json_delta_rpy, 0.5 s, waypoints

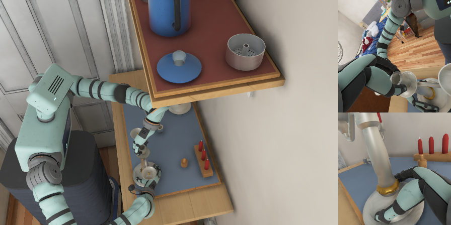R 467 -142 35, -40 77 -49, 86 51 9, 81, tips 14 -7 103, 20 89 104, 5 90 105. L 467 -137 239, -1 0 -100, 65 76 0, 25, tips 14 -21 105, 20 -59 106, 5 -59 105. Base. Camera 566 -798 1273, 1 63 -78, 100 -5 -3

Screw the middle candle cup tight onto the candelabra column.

{"right": {"position": {"x": -1.2, "y": 0.1, "z": -4.2}, "rotation": {"roll": -0.7, "pitch": 0.9, "yaw": 0.0}, "grip": 0.86, "thumb": {"thumb_x": -4.4, "thumb_y": 2.6, "thumb_z": 0.4}, "index": {"index_x": -0.1, "index_y": -0.9, "index_z": 0.7}, "middle": {"middle_x": -5.0, "middle_y": -14.4, "middle_z": 0.7}}, "left": {"position": {"x": 0.1, "y": -1.1, "z": -0.3}, "rotation": {"roll": 0.0, "pitch": -0.5, "yaw": 18.5}, "grip": 0.48, "thumb": {"thumb_x": -0.4, "thumb_y": 7.5, "thumb_z": 0.0}, "index": {"index_x": 0.1, "index_y": -6.2, "index_z": 0.0}, "middle": {"middle_x": 0.0, "middle_y": -5.9, "middle_z": 0.0}}, "base": {"forward": 0.0, "left": -0.1, "turn_left": 0.0}}
